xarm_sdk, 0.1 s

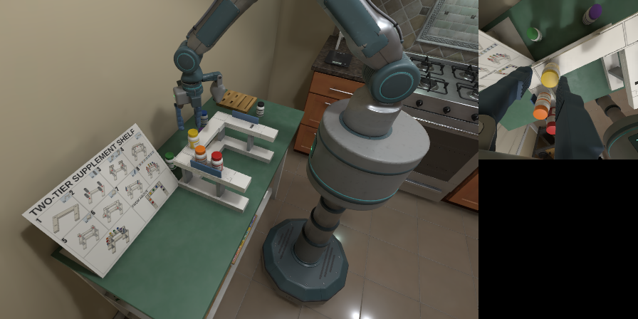R 575 224 263, 0 1 -100, -66 -75 0, 45. Base. Camera 124 814 844, 29 -63 -72, -89 -45 4
arm.set_servo_cartesian([575.1, 223.7, 263.0, -179.9, 0.4, -41.1])
arm.set_gripper_position(424)
base.move(0.0, 0.0, 0.0)

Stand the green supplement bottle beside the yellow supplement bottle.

arm.set_servo_cartesian([609.9, 229.1, 270.6, -180.0, 0.4, -32.8])
base.move(0.0, -0.2, 0.0)
